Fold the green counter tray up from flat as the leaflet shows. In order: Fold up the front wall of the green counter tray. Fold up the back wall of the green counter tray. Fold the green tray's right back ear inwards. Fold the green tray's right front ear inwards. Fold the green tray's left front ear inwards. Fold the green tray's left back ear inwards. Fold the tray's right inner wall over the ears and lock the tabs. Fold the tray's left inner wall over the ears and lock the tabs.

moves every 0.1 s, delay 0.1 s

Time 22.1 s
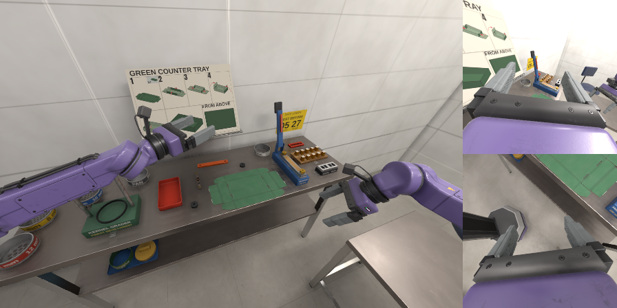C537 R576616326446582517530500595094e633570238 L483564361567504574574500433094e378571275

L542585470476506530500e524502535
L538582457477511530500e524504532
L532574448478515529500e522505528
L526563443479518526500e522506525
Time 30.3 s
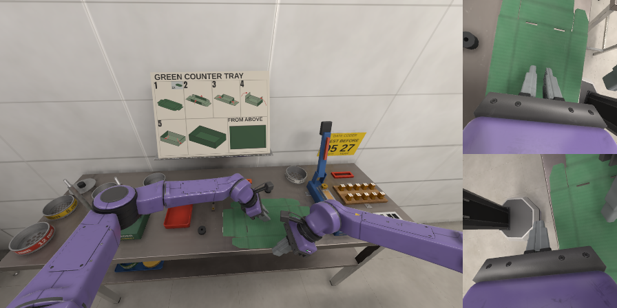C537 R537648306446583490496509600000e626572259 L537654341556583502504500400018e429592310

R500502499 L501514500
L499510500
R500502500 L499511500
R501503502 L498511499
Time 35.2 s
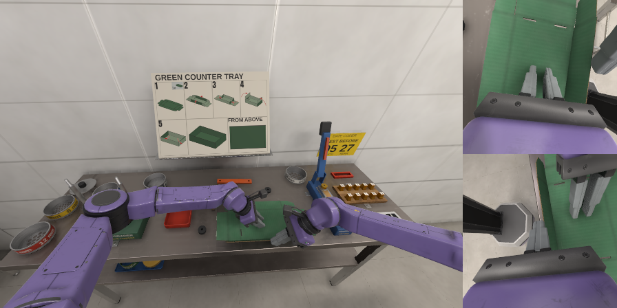C537 R537647316438578496495501600000e625575261 L531655337557582503505501400018e422593309

R500503525501500504500
R500507524500500504500
R501510521
R501512518500501503500
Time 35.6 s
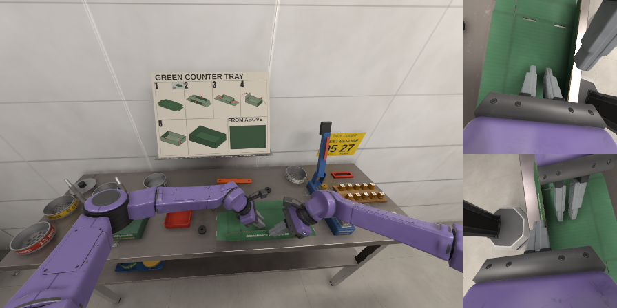C537 R537648324434575496494500600000e623578265 L531655337557582503505501400018e422593309

R501510512
R501505506
R501495499500500499500
R501486494500500498500
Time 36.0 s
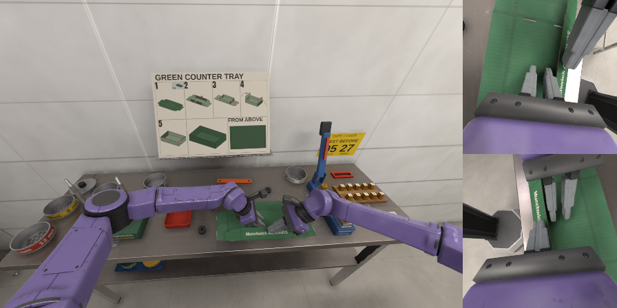C537 R537649326433574497495500600000e622579266 L531655337557582503505501400018e422593309

R501476489500500498500
R501472490
R500476509502500498500
R499485532503500497500
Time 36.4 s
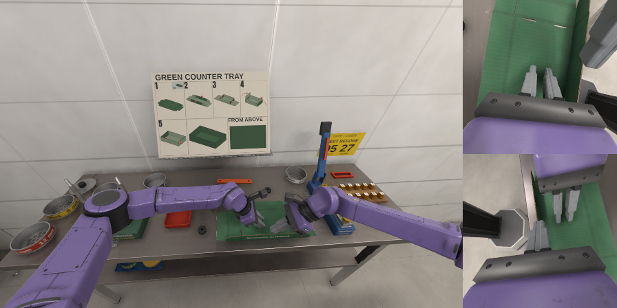C537 R537640323435576498495499600000e624574263 L531655337557582503505501400018e422593309

R498495549505500496500
R498502554505500496500
R498507554505501496500
R498509555505501496500
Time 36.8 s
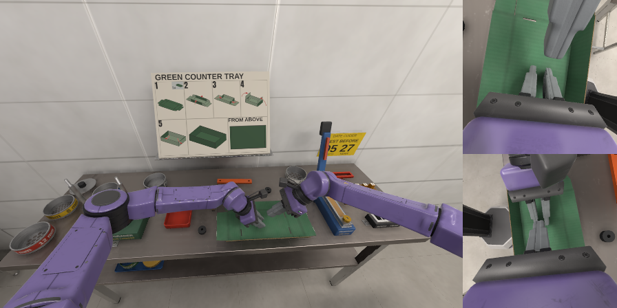C537 R536639341439579502495493600000e616574274 L531655337557582503505501400018e423593309

R498511554505501496500
R498513554506501496500
R498517552506501496500
R498520547506501496500
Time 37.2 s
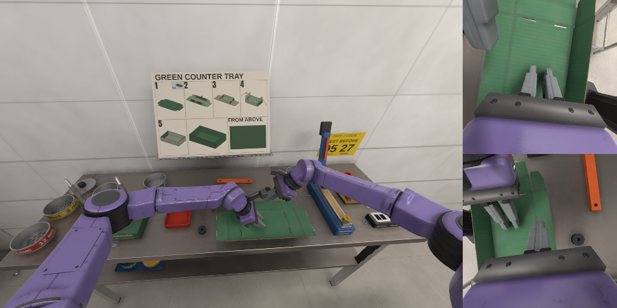C537 R535643360443582508495487599000e604577284 L531655337557582503505501400018e423593309

R499517532
R500510516502500498500
hold
hold
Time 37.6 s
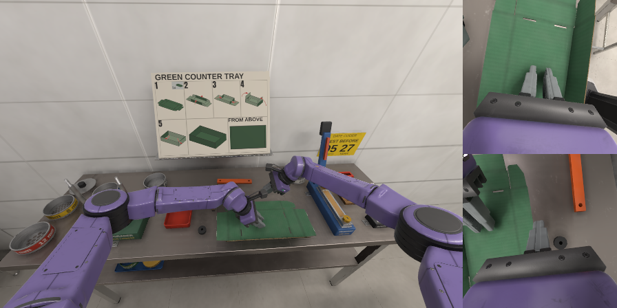C537 R535647368445583510495484599000e598580288 L531655337557582503505501400018e423593309

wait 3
R501502502
R501503502
hold
R501502501
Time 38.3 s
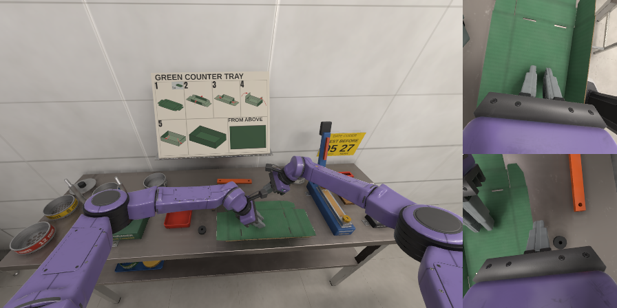C537 R535647368445583511495484599000e598580288 L531655337557582503505501400018e422593309

hold
hold
R500514502
R499526503
R499529503500499500500
